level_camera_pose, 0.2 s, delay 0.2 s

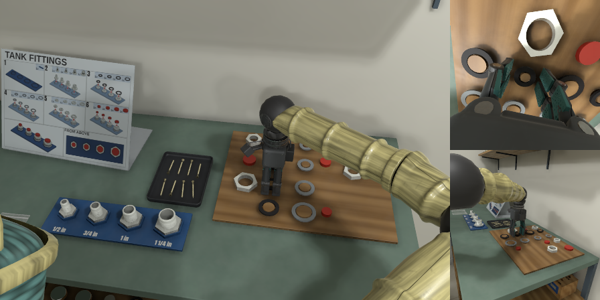R 117 836 793, 0 100 1, 15 -1 99, 54. Base. Camera 869, -1 67 74, 100 1 0
R529709448500600501515499599054 B500500500

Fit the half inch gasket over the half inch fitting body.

R529709448500600501515499599035
